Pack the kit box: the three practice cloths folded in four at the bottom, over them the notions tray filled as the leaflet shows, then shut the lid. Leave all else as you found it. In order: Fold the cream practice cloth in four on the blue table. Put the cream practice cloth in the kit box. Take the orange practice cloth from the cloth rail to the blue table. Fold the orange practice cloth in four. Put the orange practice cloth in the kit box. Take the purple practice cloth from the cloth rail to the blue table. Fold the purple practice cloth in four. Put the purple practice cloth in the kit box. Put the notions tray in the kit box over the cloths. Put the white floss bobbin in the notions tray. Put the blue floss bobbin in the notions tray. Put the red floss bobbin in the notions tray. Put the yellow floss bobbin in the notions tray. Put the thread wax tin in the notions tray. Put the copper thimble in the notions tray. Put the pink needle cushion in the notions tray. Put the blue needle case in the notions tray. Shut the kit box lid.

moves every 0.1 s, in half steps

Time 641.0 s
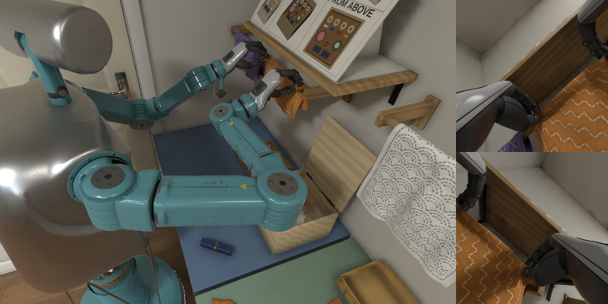C542 R548589421589526538524403510000t515541623i520554624m504554623e526601331 L532589465592526529476597492000t516457623i521444625m504445624e422642460

R498498498
L498498500t501489496i499510496m500502499
R498498500 L496500501i499511496
R498500500
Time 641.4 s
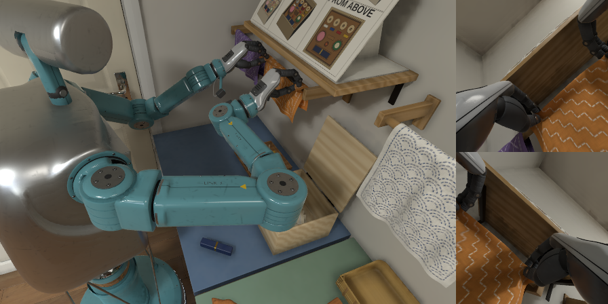C542 R548589421589526538524403510000t515541623i520554624m504554623e526601331 L531589465592525529476597492000t516457623i521444625m504446624e422642460

R498500498 L498500498
R498500498
R498500498 L498500498
hold
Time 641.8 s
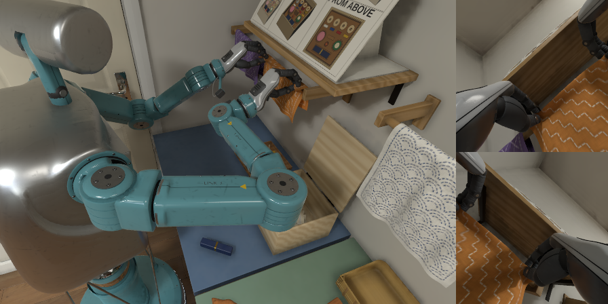C542 R547589421589526538524403510000t515541623i520554624m504554623e526601331 L531589465592525529476597492000t515457623i521444625m504446624e421642460

hold
hold
hold
hold
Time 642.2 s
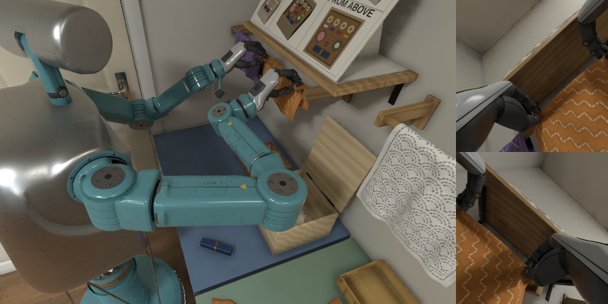C542 R547589421589526538524403510000t515541623i520554624m504554623e526601331 L530589465592525529476597492000t515457623i521444625m504446624e421642460

hold
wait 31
R493498497t502514494i500490496m500497499 L494498499t502484494i500513495m501504499
R487498495500500502500t503525488i499483492m500493497 L487498497500500502500t504474486i499521490m501507496
R480496494t504530484i499479490m500492496 L480498494t504468481i498525487m501509495
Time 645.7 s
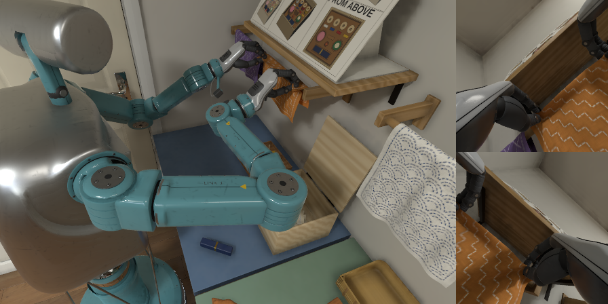C542 R546589420588526538524404510000t516542622i524553624m504552623e526601331 L529589465592526529475597492000t516456623i521444625m504447623e421642461

R476498493498500502500t504531483m501492496 L478496490498500502500t504468481m500509495
R476498491498500502500t504530483i495480490m501492496e499492506 L476496491
R473496489t505530483i498479489e501490504 L476494491498500502500e487498517
R473494489500500502500i498478489 L474496491499498504500m501508496
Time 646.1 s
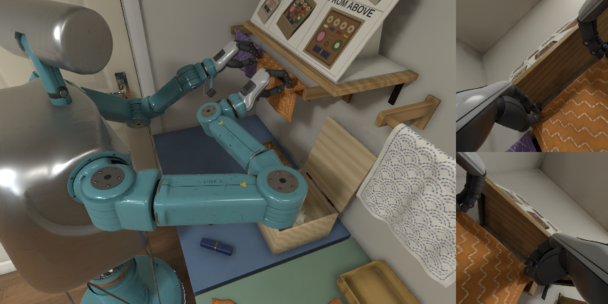C542 R540588418588528538526404511000t515543622i521553624m504552623e526600332 L523588463591528529474596491000t516456623i521444625m503449623e418643464

R476496491 L474496491
R480498494498500502500t505531483 L480498492
R487498495m501491496 L487498497500500502500
R491498498
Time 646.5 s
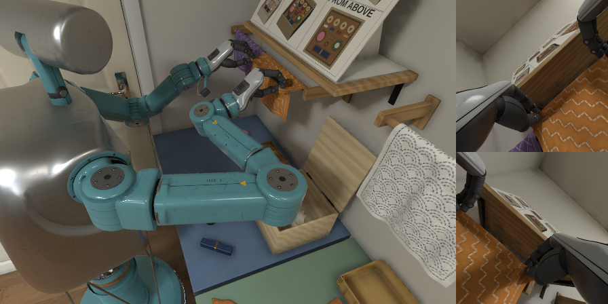C542 R536588417588529538527404512000t515543622i521553625m505552623e526600333 L520588462591529530472596491000t516456623i521445625m503449623e416643465

Ri498477488
hold
hold
hold
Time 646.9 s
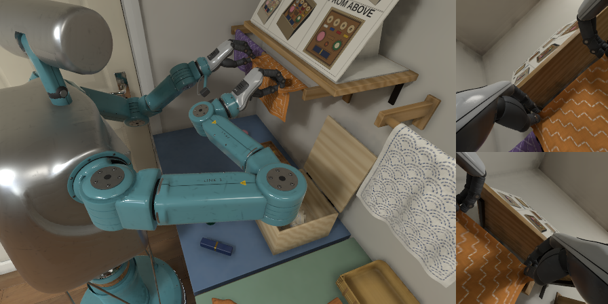C542 R536588417588529538527404511000t515543623i522553625m505552624e526600333 L520588462591530530472596491000t516456623i521445625m503449623e416643465

hold
hold
B498496505
B492485519
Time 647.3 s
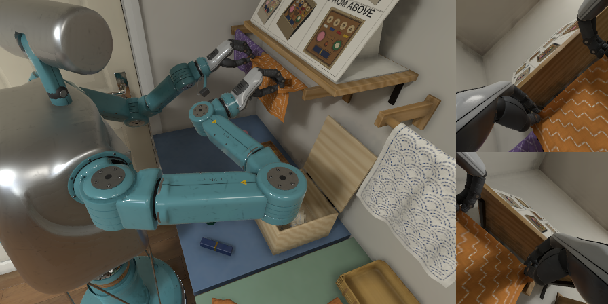C542 R536588418587529539527404512000t515543623i522553625m505552624e526600333 L519588462590530531472596490000t516456623i521445625m503449623e416643465

B485472536
B480463546
L499498494 B480462547
B484469537
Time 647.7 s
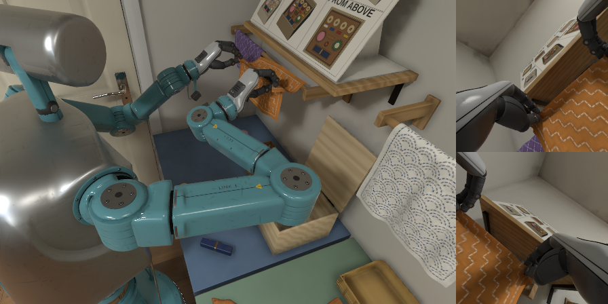C542 R531587417581529550525404515000t515543623i522553625m505552624e533600334 L508587459586529542474596487000t516456623i521445625m503449623e406643451

B492484520
hold
Rt505532482
hold
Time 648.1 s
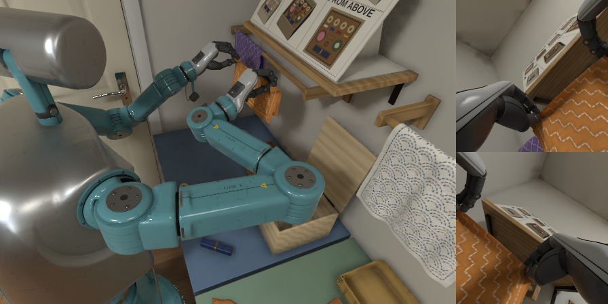C542 R531588419580529552525404516000t515543623i522553625m505552624e535600334 L507588460585530544474596486000t516456623i521445625m503449623e404643447

hold
Rm499490495
hold
hold
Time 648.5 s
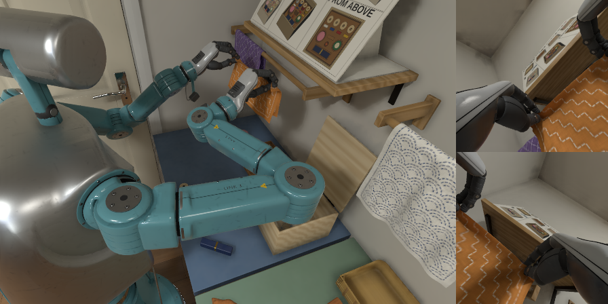C542 R531588418580529552525404516000t515543623i522553625m503550623e535600334 L507588460585530544474596486000t516456623i521445625m503449623e404643447

hold
Ri497476488
hold
hold
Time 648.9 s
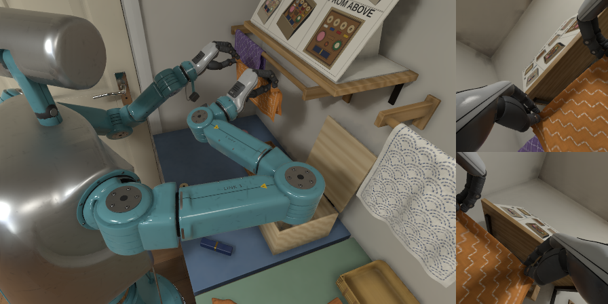C542 R531588418580529552525404516000t515543623i522553625m502550623e535600334 L507588460585530544474596486000t516456623i521445625m503449623e404643447

Rt505533482
hold
hold
hold
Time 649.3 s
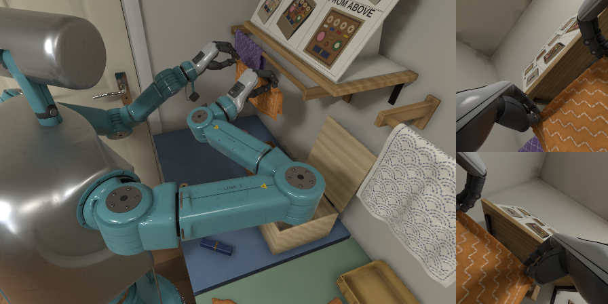C542 R531588418580529552525404516000t515543623i522553625m502550623e535600334 L507588460585530544474596486000t516456623i521445625m503449623e404643447

hold
R487502499497498505500 L487502499497500505500e487490517
R472504496494494509500 L473504500496500509500e477486527
R456506493490490512500 L459506501493498514500e472484531
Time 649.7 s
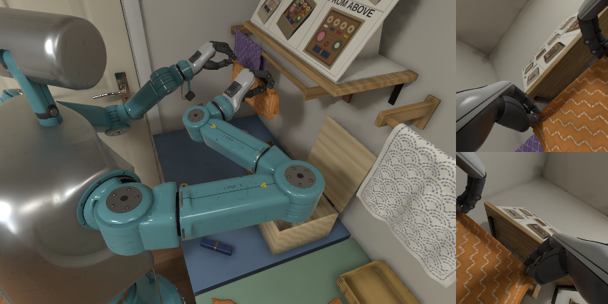C542 R527588418577534553528406519000t515543623i522553625m502550623e534600335 L503588460583534544470594484000t516456623i521445625m503449623e402642450

R451512492485490517500 L453512500490498521500e471484529
R464522495482488522500 L462524502487498525500e476482523
R482536500482488522500 L475536507485496526500e485486517
R497548503484492520500 L490546510487496523500e490494508
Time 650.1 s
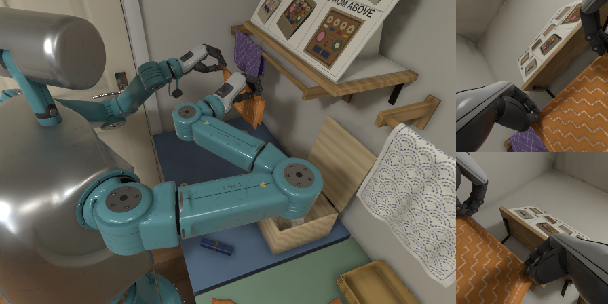C542 R520595417567551554539414533000t515543623i522553625m502550623e534600336 L496595460575551541455586475000t516456623i522445625m503449623e397639454

R506556507485494517500 L496554511488496521500e490502502
R506556511487494515500 L497558513490496519500e489506498
R506558511487496515500 L499558515491494516500e489510498
R507558513489496515500 L499558515491496514500
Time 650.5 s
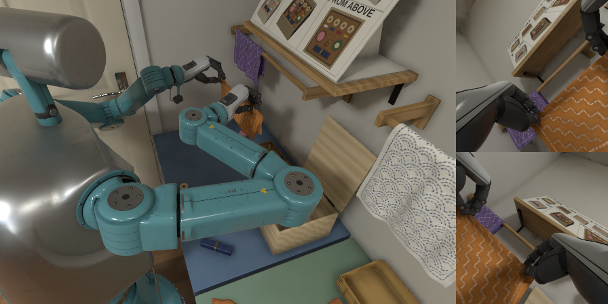C542 R520607420558563551547423542000t515544623i522553625m502550623e534604335 L496607462567563539446578468000t516456623i522445625m503449623e395640454

R507560515488496513500 L499558515491496514500
R507560515488496513500 L499558515491496514500
R505558515488496513500 L499558515493496514500
R506558517488496513500e498516498 L497558517493496516500
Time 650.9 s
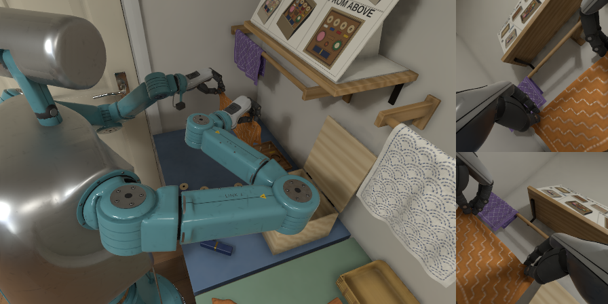C542 R521619423550572548552431550000t515544623i522553625m502550623e534609334 L495619464559572536439570462000t516456623i522445625m503449623e393643453

R504558520488496513500e498512500 L496558519491496516500
R503558522488496513500e497514505 L494558520489496515500
R499556523488498513500e494516511 L492556522491494514500
R498554527488498511500 L489554525491494514500
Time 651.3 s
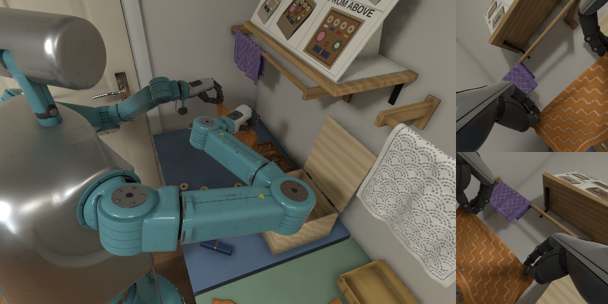C542 R520631428542580542557440556000t515544623i522553625m502550623e533612336 L493631468550580533433560456000t516456623i522445625m503449623e391644453

R496554529488498511500 L487552527491494514500
R495552532488498511500 L483552528490492512500
R493552532488498511500i497475487 L482550528490492512500
R489550535488498511500 L478548531490494512500
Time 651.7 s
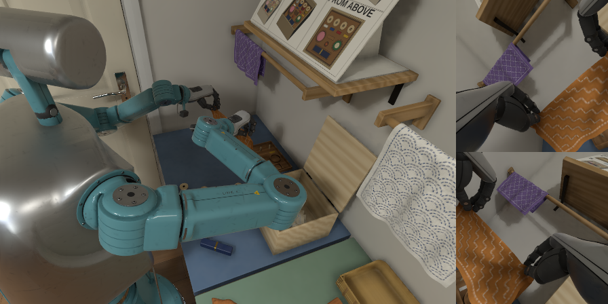C542 R518642434535587536560450562000t514544623i522554625m502550623e530616341 L490642473541587529430550449000t516456623i522445625m503449623e388645453

R489548537488498511500e485510534 L478546533491494514500
R488546539488498511500e485508534 L477544536493494514500
R488544537490500510500e481510535 L475544536492494512500
R484542538490502510500e475514538 L473542536492496510500
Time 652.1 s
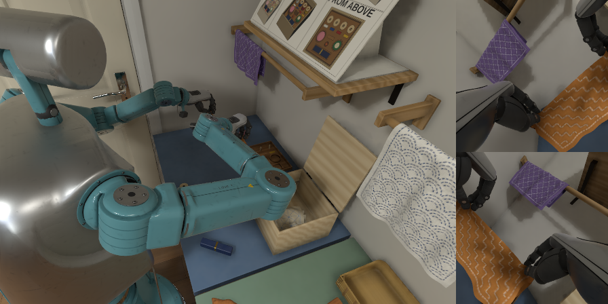C542 R515651442528592529563460566000t514544623i521554625m502550623e526618349 L485652480531592525428540443000t516456623i522445625m503449623e385646454

R477540538491504508500e472514543 L470538541492498510500
R473538538493504508500e471514545 L468536544494500509500
R471534537493504508500 L468532542493500508500e470490515
R478526529493502506500 L475524534495500505500
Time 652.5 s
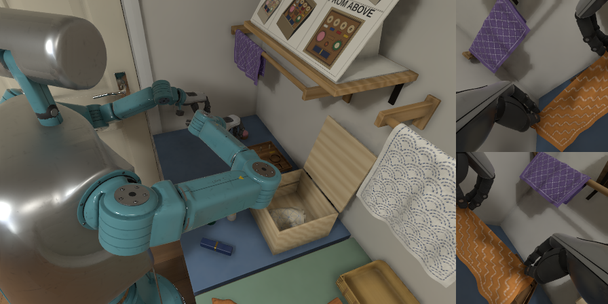C542 R508659450523595523567468567000t514544623i521554625m502550623e520621358 L478659488526595520426533441000t516456623i522445625m503449623e379644456

R484518520 L481514527497500505500
R494510509498502500500 L489510515
hold
hold
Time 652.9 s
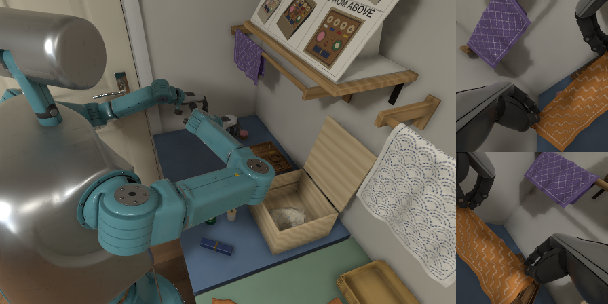C542 R506660452522595522568469567000t514544623i521554625m502550623e517622362 L476661490524595519425531441000t516456623i522445625m503449623e377643457

R503502497
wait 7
R506510499 L500508502
R505520497 L498518502
R501532496500502500500 L498528500
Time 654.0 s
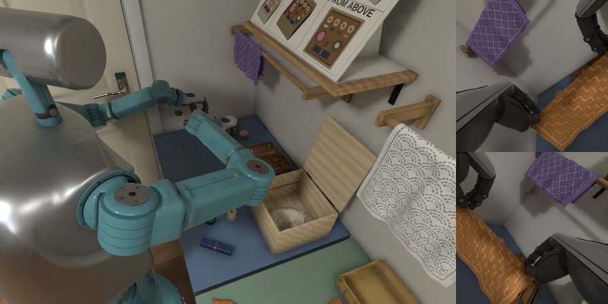C542 R506662452522595522568469567000t514544623i521554625m502550623e517623361 L476662490524595519425531441000t516456623i522445625m503449623e377644456

R501538494 L493534497
R498542492500504498500 L493536495
R496540491 L491538494
R489538488 L486536491
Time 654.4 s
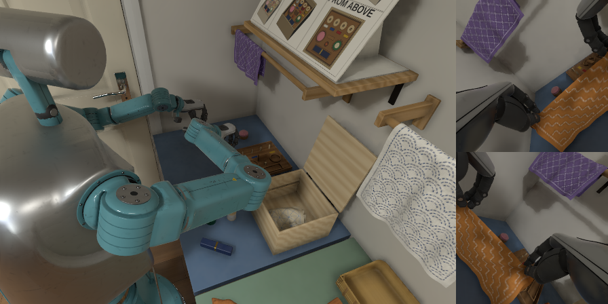C542 R505670451522595522569469565000t514544623i521554625m502550623e515627361 L475669489524595519425531441000t516456623i522445625m503449623e375647454

R486534484500502500500 L481532488
R481530479e495512497 L476528485
R479528478 L474524483
R479526478500502498500 L473524481
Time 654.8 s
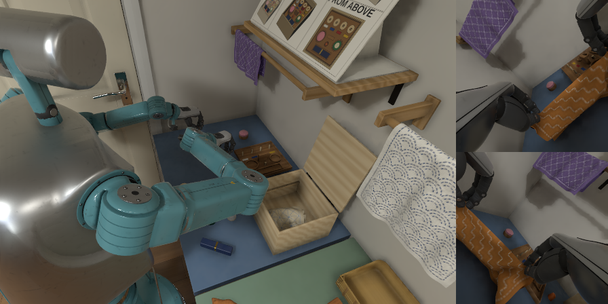C542 R501676447522595522569469565000t514544623i521554625m502550623e514630360 L470675485524595519425531441000t516456623i522445625m503449623e369650451

R477526478 L473524481
R477526478 L474526483
R479528478500502498500 L476526485502500498500
R479530478500504498500 L476526483
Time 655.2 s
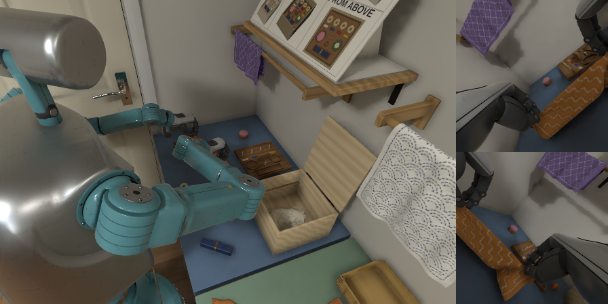C542 R495681443523595521570469564000t514544623i521554625m502550623e512634359 L465681481525595519425531441000t516456623i522445625m503449623e363652448

R479528480 L474528483
R479528480 L476528483
R479528478502502498500 L476526483502498500500
R479528478e491514496 L476524483
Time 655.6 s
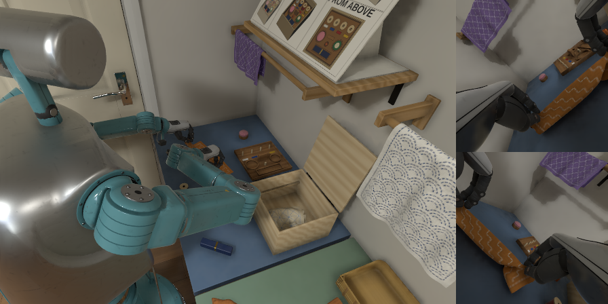C542 R490686439524595522571468563000t514544623i521554625m502550623e509639358 L460686477525595520426532441000t516456623i522445625m503449623e357655445

R479528478 L473524481502500498500
R477526478 L473524481e466502487
R474524475500500498500 L472524482e468502486
R476522474 L473522481502500500500e470502484
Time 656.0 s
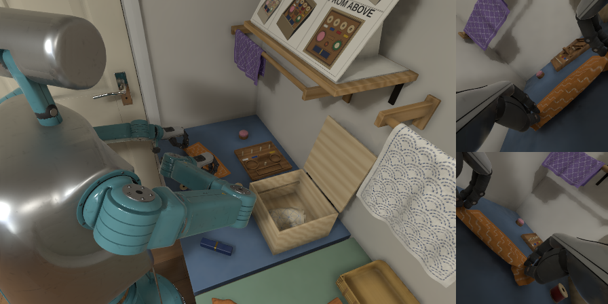C542 R485691435524594522571467563000t514544623i521554625m502550623e507642358 L455691473526594520426533441000t516456623i522445625m503449623e351656441

R477522476502502498500 L473520479
R482518481 L478516484502500498500
R487514486 L483510489
R496508491500500498500
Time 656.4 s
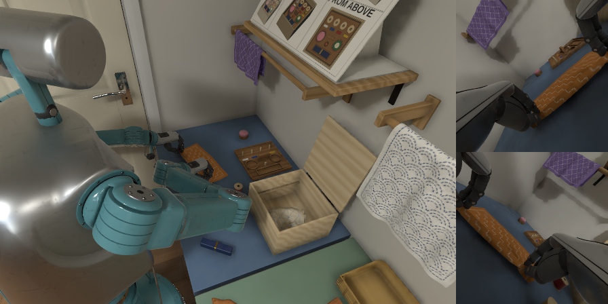C542 R480695431525594523571466562000t514544623i521554625m502550623e505645357 L450695469527594521427534441000t516456623i522445625m503449623e346656438

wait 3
L498500502
hold
hold
R502502498t505529484i498477488m502492496 Lt504471485i498523489m501507497
R499502496t503516493i499487494m502498499 L498500502t502485493i498513494m501501499
